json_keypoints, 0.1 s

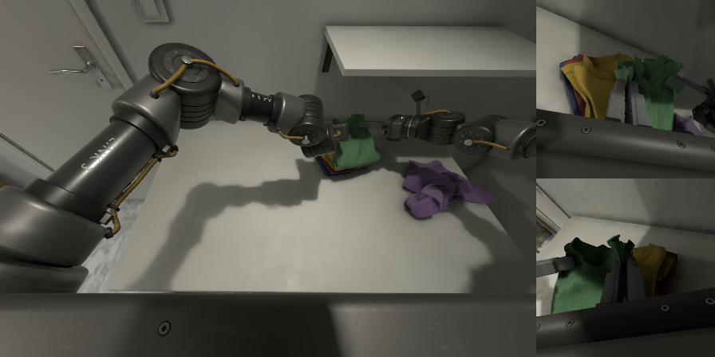R 658 -330 144, 58 71 -40, 68 -69 -25, 7. L 624 -214 146, 75 -45 -48, -25 -87 42, 5. Base. Head 0 54. Camera 123 0 573, 58 0 -81, 0 -100 0
{"right": {"points": [588.7, -415.8, 191.8, 649.1, -321.1, 147.5, 667.4, -339.7, 140.7]}, "left": {"points": [533.2, -160.6, 204.4, 620.5, -225.0, 151.5, 626.6, -203.2, 141.1]}, "base": [0.0, 0.0, 0.000], "head": [0.000, 0.951]}

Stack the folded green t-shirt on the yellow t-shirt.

{"right": {"points": [608.7, -407.8, 187.0, 666.9, -314.8, 136.4, 684.4, -334.1, 128.5]}, "left": {"points": [553.0, -155.2, 197.6, 637.9, -217.1, 138.9, 642.2, -199.7, 130.1]}, "head": [-0.001, 0.949]}
